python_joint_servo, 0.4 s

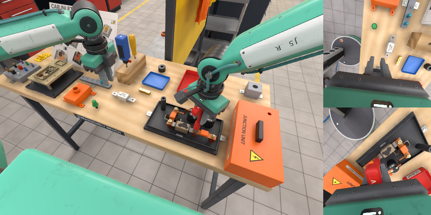R joints 132 4 -133 113 -52 46 110, 457 5 123, 0 0 -100, 55 83 0, 21. L joints 96 70 -88 119 96 -96 -44, 482 354 170, 0 0 -100, 100 -6 0, 18. Torso joints 660. Base. Camera 126 27 546, 61 21 -77, 32 -95 0
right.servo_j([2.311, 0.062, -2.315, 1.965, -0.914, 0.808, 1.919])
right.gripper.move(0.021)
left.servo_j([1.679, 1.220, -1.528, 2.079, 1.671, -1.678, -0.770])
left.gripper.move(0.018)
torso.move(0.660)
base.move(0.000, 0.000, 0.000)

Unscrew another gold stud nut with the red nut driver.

right.servo_j([2.317, 0.072, -2.306, 1.962, -0.904, 0.823, 1.908])
right.gripper.move(0.000)
left.servo_j([1.680, 1.220, -1.527, 2.079, 1.672, -1.679, -0.770])
